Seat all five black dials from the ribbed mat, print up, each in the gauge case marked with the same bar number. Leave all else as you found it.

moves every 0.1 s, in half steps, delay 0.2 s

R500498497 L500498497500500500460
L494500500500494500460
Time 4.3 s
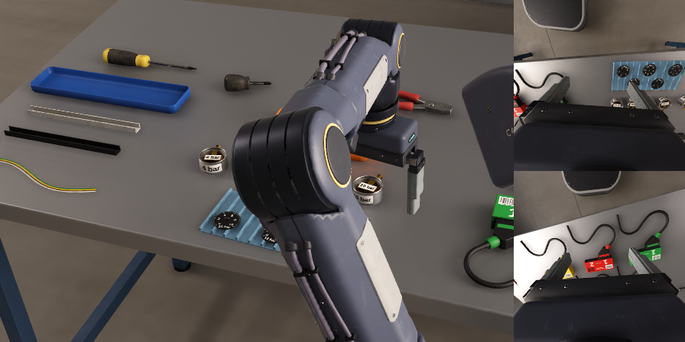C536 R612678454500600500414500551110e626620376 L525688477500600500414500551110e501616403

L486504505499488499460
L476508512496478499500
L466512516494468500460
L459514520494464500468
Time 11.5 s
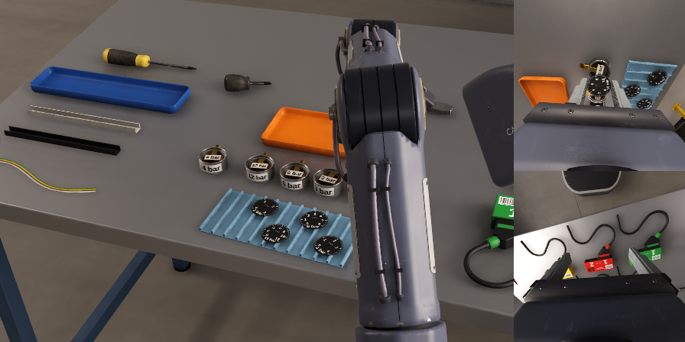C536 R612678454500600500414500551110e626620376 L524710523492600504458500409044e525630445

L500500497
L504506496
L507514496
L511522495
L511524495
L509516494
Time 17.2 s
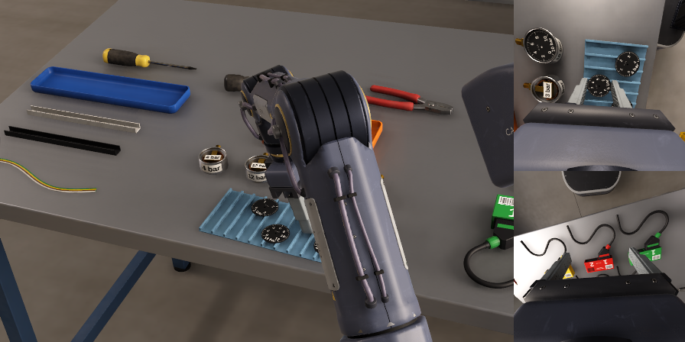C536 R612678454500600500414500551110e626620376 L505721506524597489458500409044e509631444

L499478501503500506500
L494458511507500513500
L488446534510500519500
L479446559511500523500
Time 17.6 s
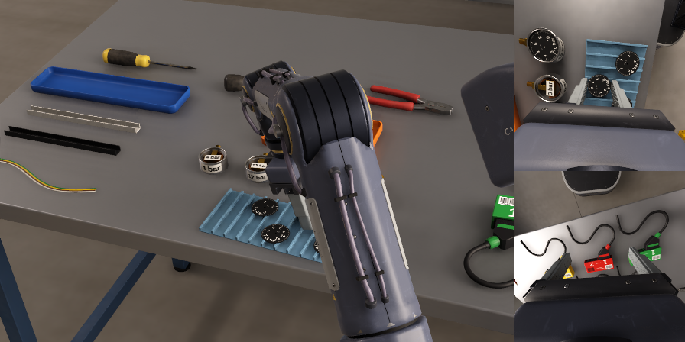C536 R612678454500600500414500551110e626620376 L505719507521597490458500409044e509631443

L470458582511500526500
L466472591512500527500
L469490583512500524500
L475500566512500521500
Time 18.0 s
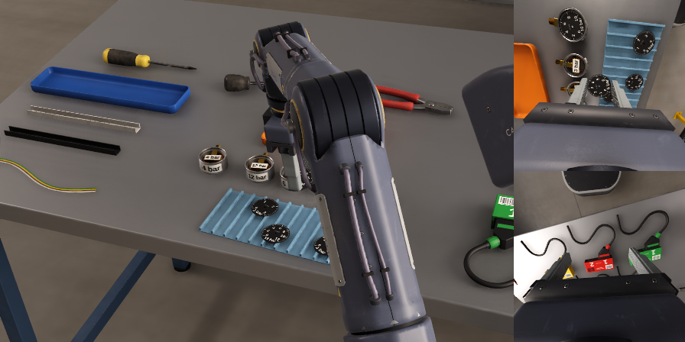C536 R612678454500600500414500551110e626620376 L500709522504600498458500409044e513632446

L481506544510500516500
L491508522506500509500
hold
L500500500501500501500
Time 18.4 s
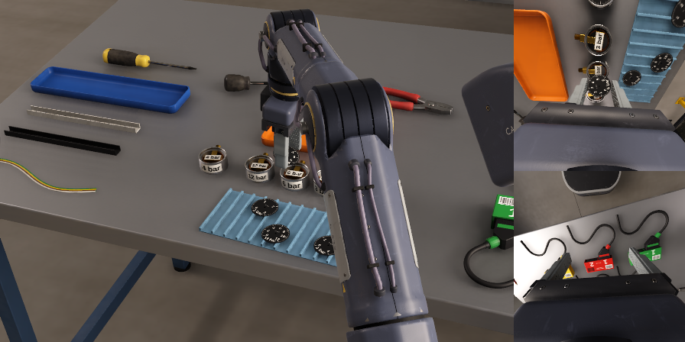C536 R612678454500600500414500551110e626620376 L495709534490599504458500409044e516640455

hold
hold
L504506496
L507516493
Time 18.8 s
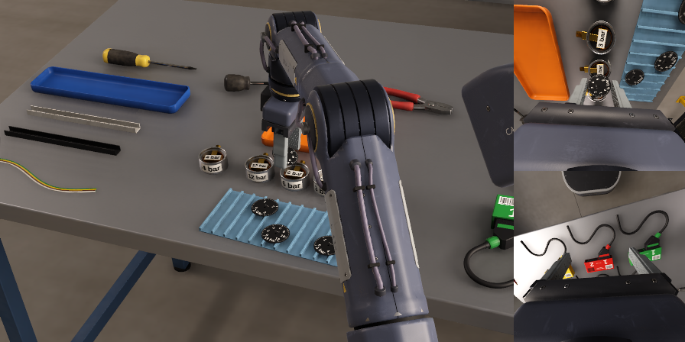C536 R612678454500600500414500551110e626620376 L494710535489599505458500409044e517641456

L511520492
L511520492
L510516493
L507510496
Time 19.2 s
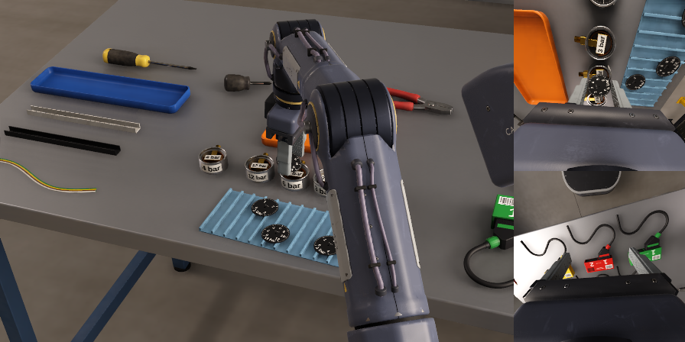C536 R612678454500600500414500551110e626620376 L496714534489599505458500409044e517641456

L506504494
L507502493
L509498494
L509496494
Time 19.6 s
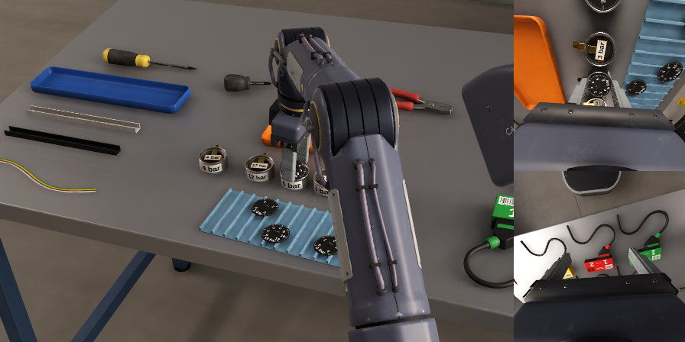C536 R612678454500600500414500551110e626620376 L498716534489599505458500409044e518640455

hold
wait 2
L500498497500500500510
L500498497500500500509
hold
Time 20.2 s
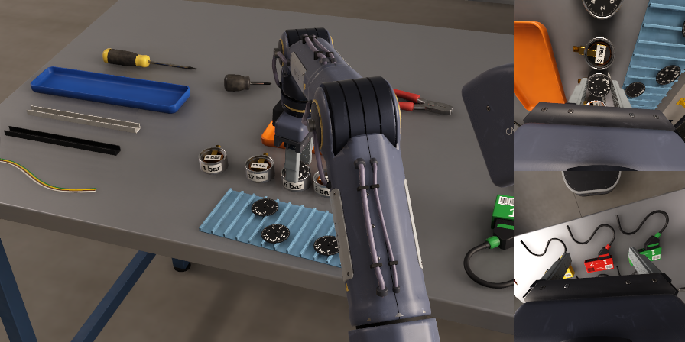C536 R612678454500600500414500551110e626620376 L499716533489599505458500409044e519640455

hold
hold
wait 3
L499484490499500496503
L496470479496500493500
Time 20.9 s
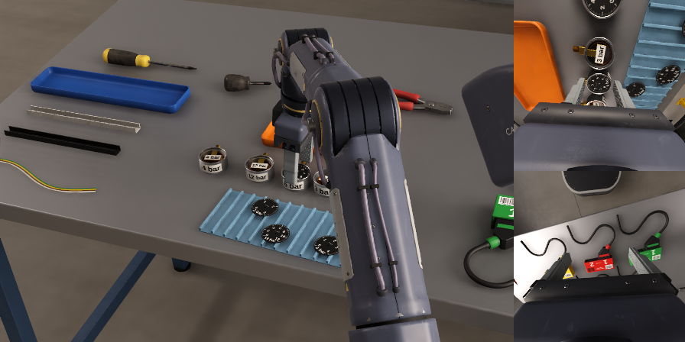C536 R612678454500600500414500551110e626620376 L499716533489599505458500409053e519640455

L489464457493500487500
L487470438490500481500
L482478423490500479500
L479488415490500479500
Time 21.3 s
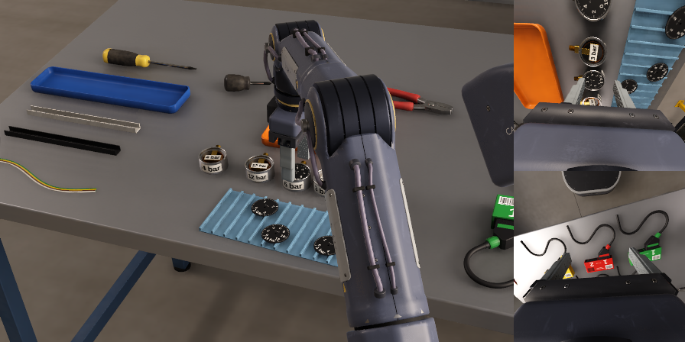C536 R612678454500600500414500551110e626620376 L498712529495600502458500409056e516637452

L480496413492500480500
L480504416492500480500
L483510428490500481500
L487516443492500483500
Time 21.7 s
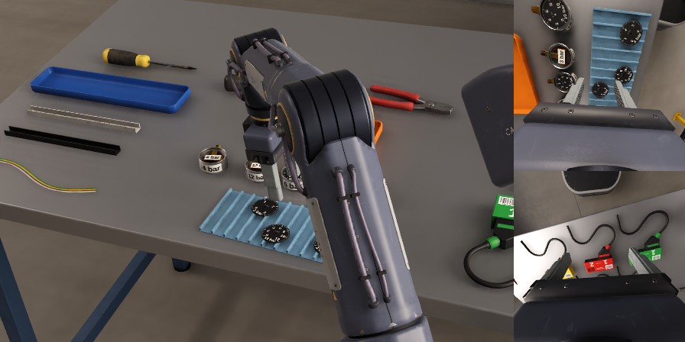C536 R612678454500600500414500551110e626620376 L493709512510599496458500409056e509630441

L494516465495500489500
L496512482496500493500
L499506493
hold
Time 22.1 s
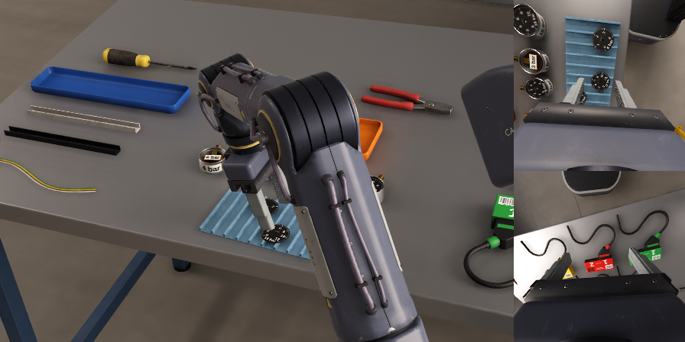C536 R612678454500600500414500551110e626620376 L490712500522597491458501409056e505628437

hold
hold
L500510497
L500520497
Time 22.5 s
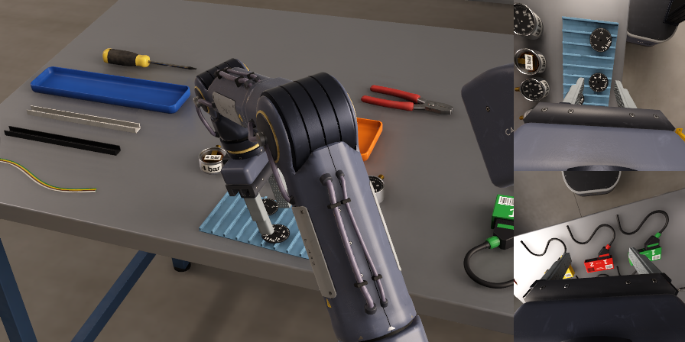C536 R612678454500600500414500551110e626620376 L490713499524597489458500409056e505628438

L501528499
L501530499
L500524497
L500514497
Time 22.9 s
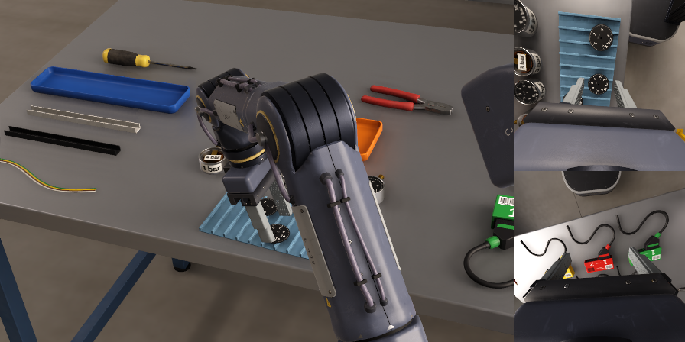C536 R612678454500600500414500551110e626620376 L490718499524597489458500409056e504629439

hold
hold
L500498497500500500484
hold
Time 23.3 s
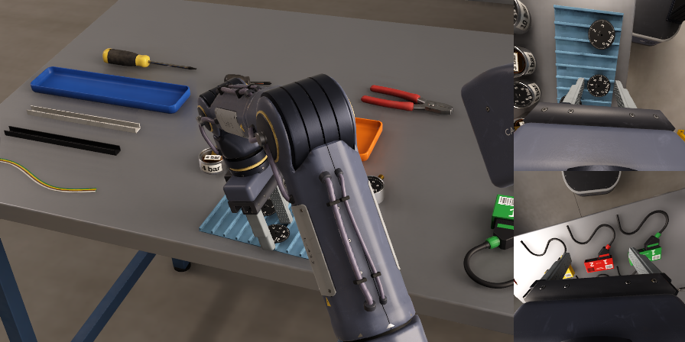C536 R612678454500600500414500551110e626620376 L490721499524597489458500409056e504630440

hold
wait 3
L501498499500500500494
hold
hold
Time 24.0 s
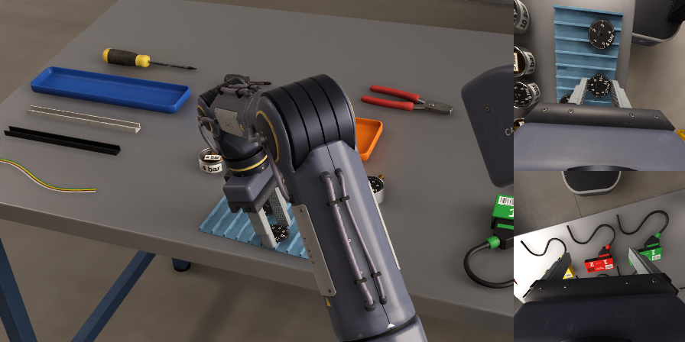C536 R612678454500600500414500551110e626620376 L490721499524597489458500409044e504630441

hold
L499478504503500506500
L495460515505500511500
L489450541508500517500
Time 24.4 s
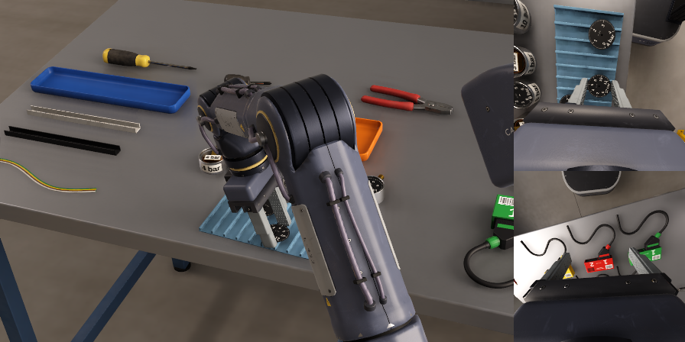C536 R612678454500600500414500551110e626620376 L490721499523597489458500409044e504631441

L483450569510500521500
L479460587512500524500
L477474597512500524500
L476484601512500524500
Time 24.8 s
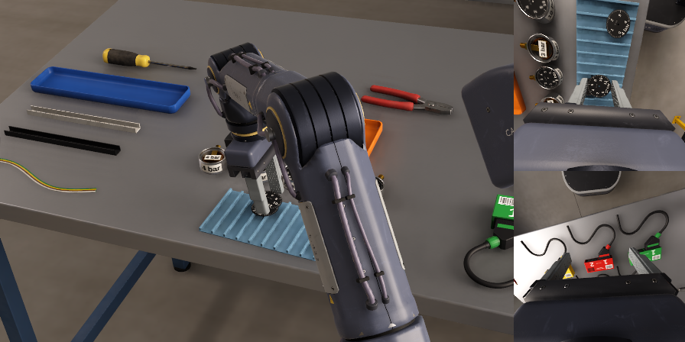C536 R612678454500600500414500551110e626620376 L487711511510599495458500409044e507630442

L474490603512500524500
L477498589511500523500
L480504572510500521500
L489508546508500514500
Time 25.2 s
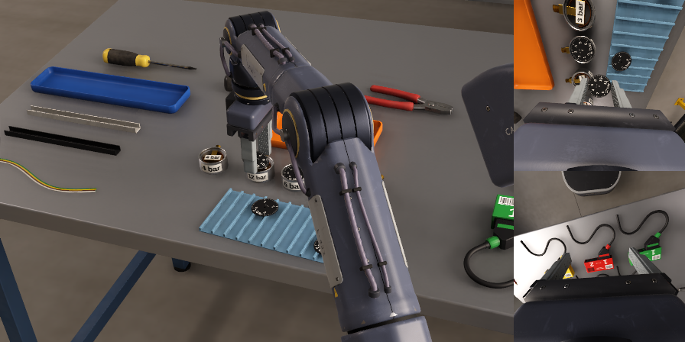C536 R612678454500600500414500551110e626620376 L482708533493600503458500409044e510641455

L494508525506500509500
hold
L499500499501500501500
hold
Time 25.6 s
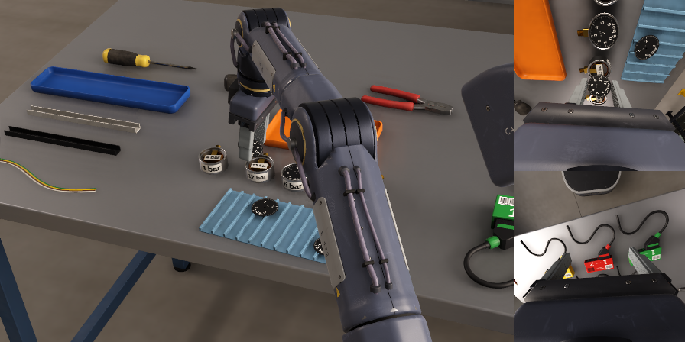C536 R612678454500600500414500551110e626620376 L480710542483598507458500409044e512651462

hold
L504506496
L507514496
L509518494
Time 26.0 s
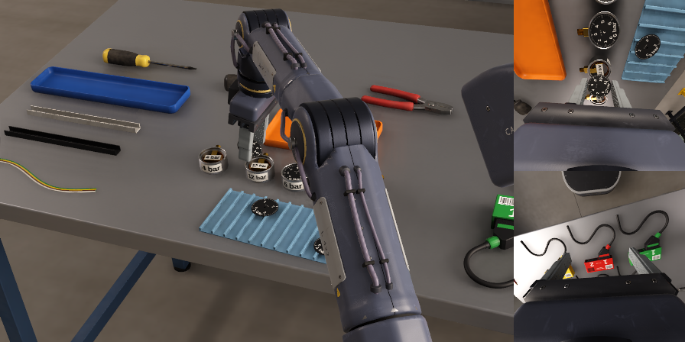C536 R612678454500600500414500551110e626620376 L480710542483598508458500409044e512651462

L511518495
L510512493
L509508494
L507504493
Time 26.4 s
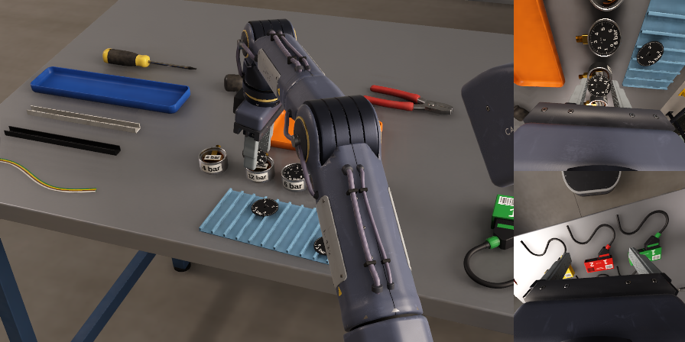C536 R612678454500600500414500551110e626620376 L482715542483598508458500409044e513650462

L509502494
L509498494
L509498494
hold
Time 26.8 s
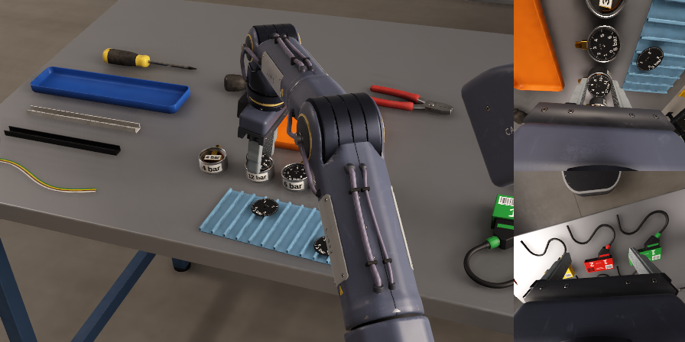C536 R612678454500600500414500551110e626620376 L483716541483598508458500409044e514649461

hold
hold
L501496496500500500510
L501496496500500500509
hold
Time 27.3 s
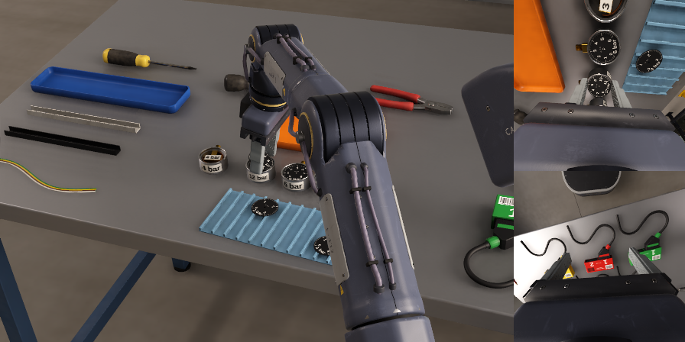C536 R612678454500600500414500551110e626620376 L484716540483598508458500409044e515648461

hold
hold
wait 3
L500484492497500494503
L502468482495500486500
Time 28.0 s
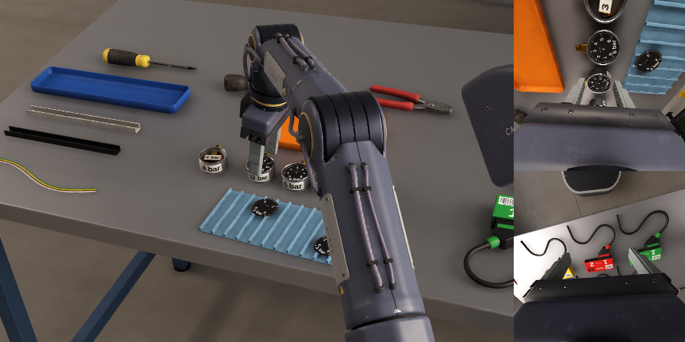C536 R612678454500600500414500551110e626620376 L484716540483598508458500409053e515648461

L504464460490500479500
L505468436488500473500
L507482421486500469500
L507494415486500469500
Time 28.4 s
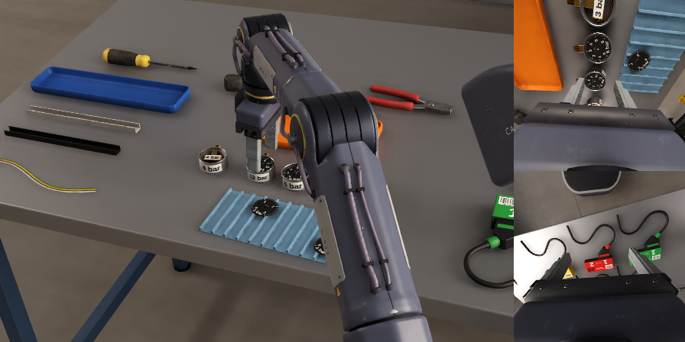C536 R612678454500600500414500551110e626620376 L484711536492600503458500409056e511647459

L506508425486500471500
L504518443488500476500
L503520466490500481500
L502514482495500489500
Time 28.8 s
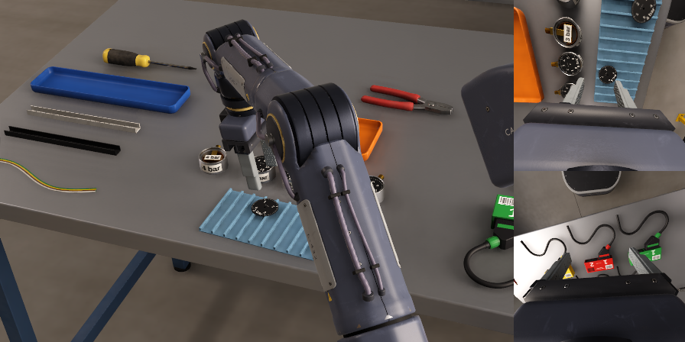C536 R612678453500600500414500551110e626620376 L485710520514599494458500409056e505640451

L502506493
hold
hold
L500498497
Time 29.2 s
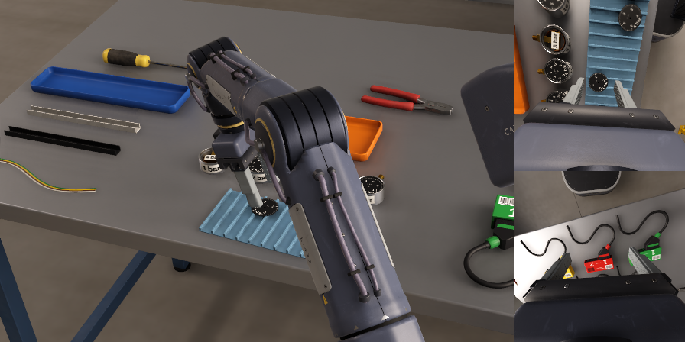C536 R612678454500600500414500551110e626620376 L486713516523597489458500409056e503641451

L500500497
L500508497
L501518499
L500528500
L499532499
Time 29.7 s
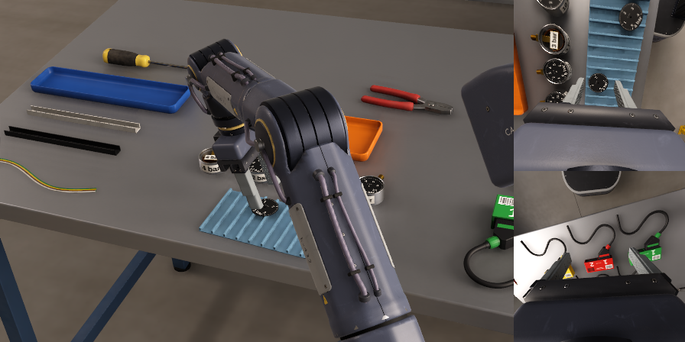C536 R612678454500600500414500551110e626620376 L486715516523597489458500409056e503641451

L500526497
L501512499
hold
hold
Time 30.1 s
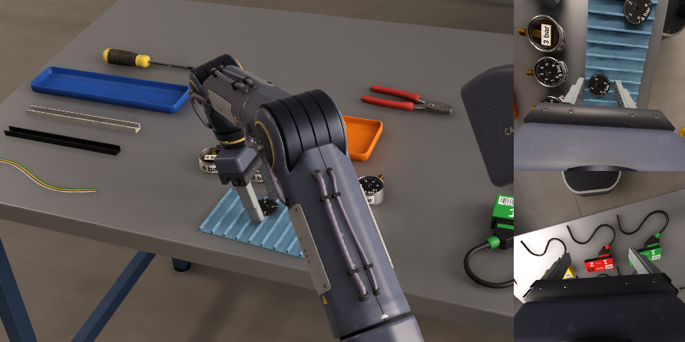C536 R612678454500600500414500551110e626620376 L485721516523597489458500409056e502643453

L500498497500500500484
hold
hold
hold
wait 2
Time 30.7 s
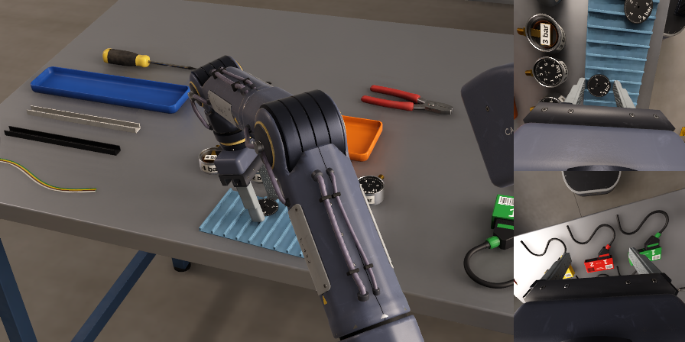C536 R612678454500600500414500551110e626620376 L485721516523597489458500409045e502643453

hold
L500498497500500500494
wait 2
L506480500503500506500
L511460503505500511500
L529446513510500519500
L548446526511500523500
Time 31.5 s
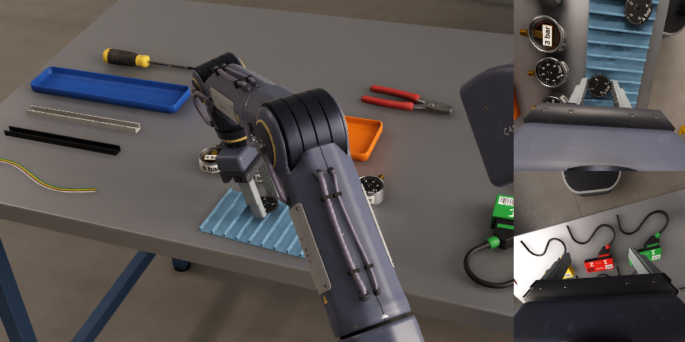C536 R612678454500600500414500551110e626620376 L486719516521597490458500409044e503642453

L567454538512500527500
L577468542512500527500
L571486539512500524500
L557500531511500520500
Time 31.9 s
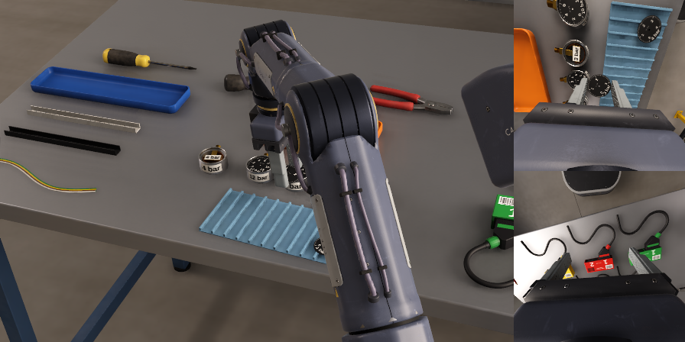C536 R612678454500600500414500551110e626620376 L497709523503600498458500409044e511635449

L538506519508500514500
L521508510504502510500
L507504502
L501500499
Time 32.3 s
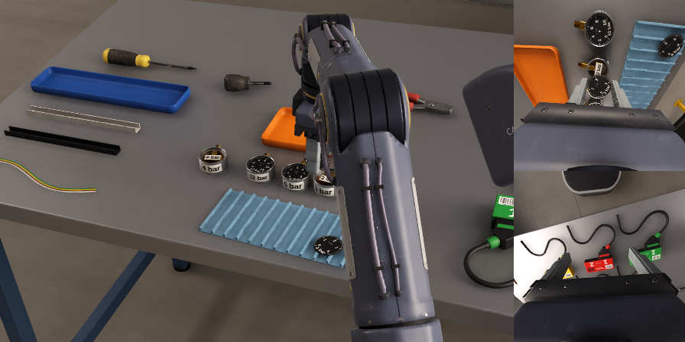C536 R612678454500600500414500551110e626620376 L508709529490599505458500409044e521634450

hold
hold
L507506496
L511516495
L513520493
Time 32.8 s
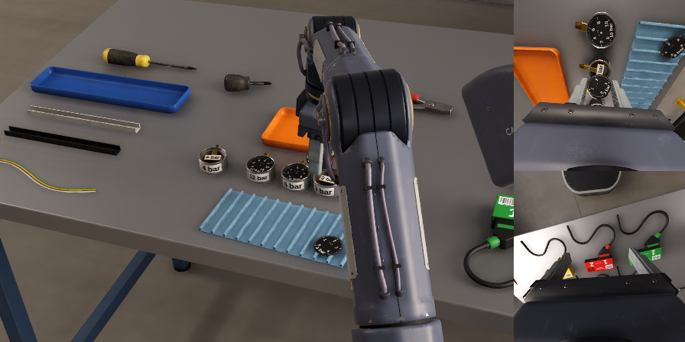C536 R612678454500600500414500551110e626620376 L508710530489599505458500409044e522635450

L513522493
L513516493
L510510493
L506504494
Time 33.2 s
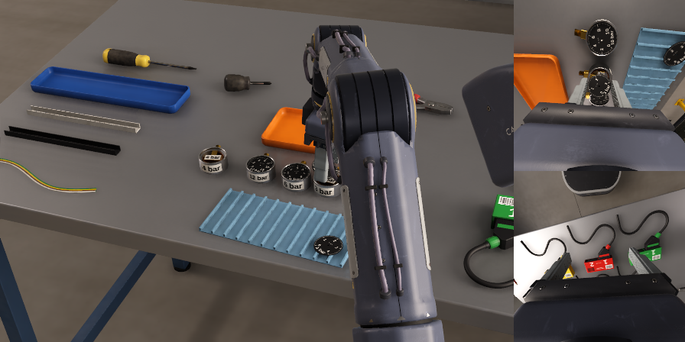C536 R612678454500600500414500551110e626620376 L511714529489599505458500409044e523635450

L506500494
L509498494
L509498494
hold
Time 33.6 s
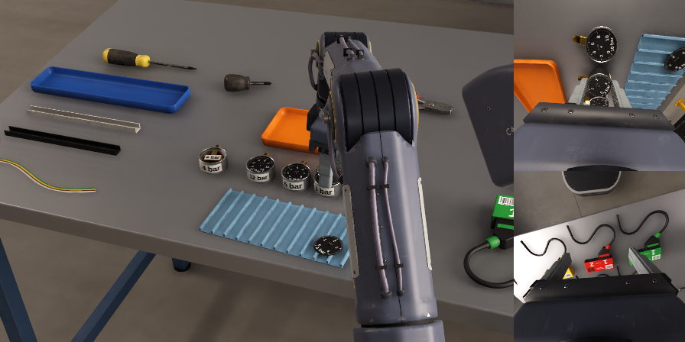C536 R612678454500600500414500551110e626620376 L512716528489599505458500409044e523634450

hold
hold
L500498497500498500510
L500498497500498500509
hold
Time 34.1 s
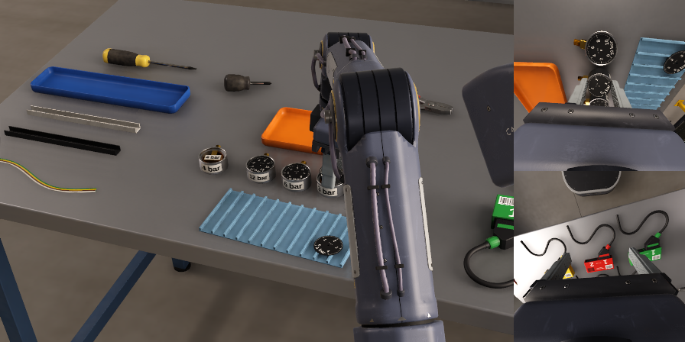C536 R612678454500600500414500551110e626620376 L513716528489599505458500409044e524634450

hold
hold
hold
hold
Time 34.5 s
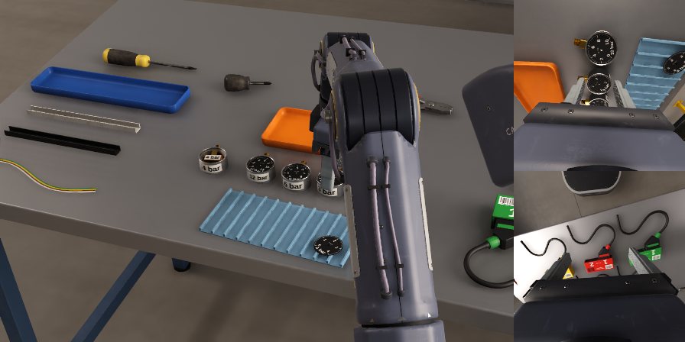C536 R612678454500600500414500551110e626620376 L513716528489599505458500409053e524634450

hold
L500482489501500501503
L498468477503500503500
L495464455503500506500
L491470433504502507500
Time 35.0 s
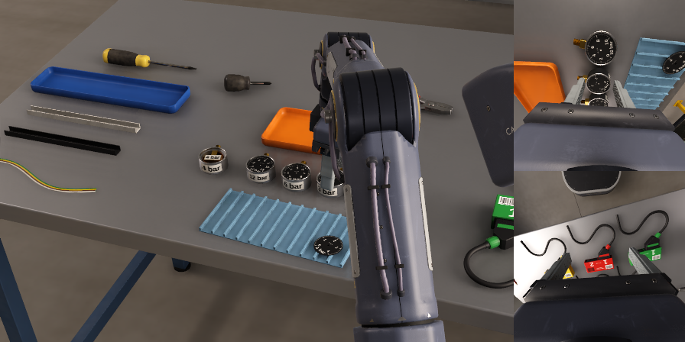C536 R612678454500600500414500551110e626620376 L513715527489599505458500409053e524633449

L487478418504500507500
L487488409503500509500
L487498409503500509500
L489504411503500509500
